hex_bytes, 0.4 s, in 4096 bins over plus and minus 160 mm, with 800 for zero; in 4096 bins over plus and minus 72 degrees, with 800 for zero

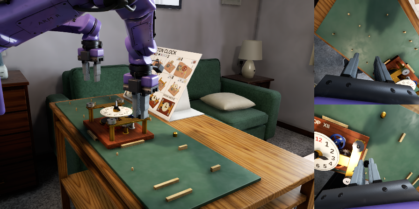R -43 271 770, 0 100 0, 89 0 -45, 14. L -265 232 1089, 0 100 0, 93 0 -38, 40. Base. Camera 1179, 1 30 95, 100 -3 0

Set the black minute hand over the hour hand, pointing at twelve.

85264476A7FD801C31FFC800800800800800800928800800800
